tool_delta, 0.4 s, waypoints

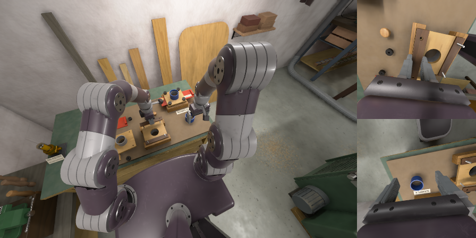R 107 581 377, 0 100 0, -93 0 -37, 94. L -176 651 403, 0 100 0, 37 0 -93, 25. Base. Camera 1612, 0 84 54, 100 0 0

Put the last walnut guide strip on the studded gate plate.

R500500500 L499500502500500500475 B500500500
